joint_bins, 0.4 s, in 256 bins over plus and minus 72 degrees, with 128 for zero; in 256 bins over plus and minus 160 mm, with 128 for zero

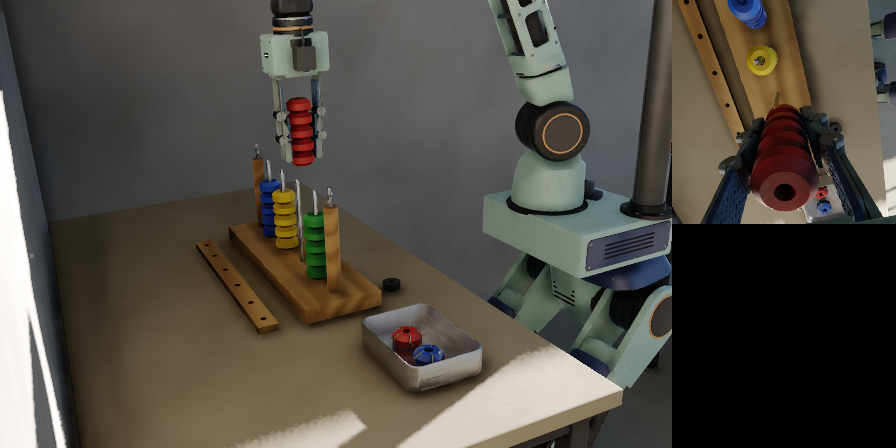R joints 21 15 13 89 -4 77 -97, 492 -84 233, -1 0 -100, -100 1 1, 40. Torso joints 243. Base. Camera 892 929 484, -39 -86 -34, -90 43 -5

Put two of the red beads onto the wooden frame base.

126 132 129 124 127 129 130 63 128 128 128 128
